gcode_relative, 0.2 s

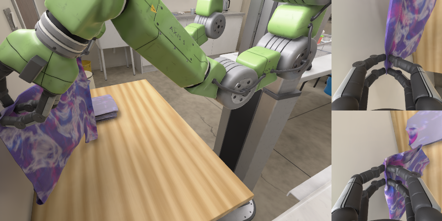R 593 -125 347, 71 -13 -70, -69 13 -72, 0, tips 19 -9 144, 18 7 144, -18 7 144, -18 -9 144. L 655 215 348, 71 -13 -69, -68 13 -72, 0, tips 18 8 145, 18 -8 145, -18 -8 144, -18 8 144. Base. Camera 493 528 518, -27 -78 -57, -95 32 1

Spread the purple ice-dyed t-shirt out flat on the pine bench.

T1 G91 G1 X16.7 Y-0.9 Z7.7 A-0.2 B-1.3 C2.3 S0.0
T2 G91 G1 X1.6 Y1.6 Z7.6 A-0.4 B-1.1 C2.3 S0.0
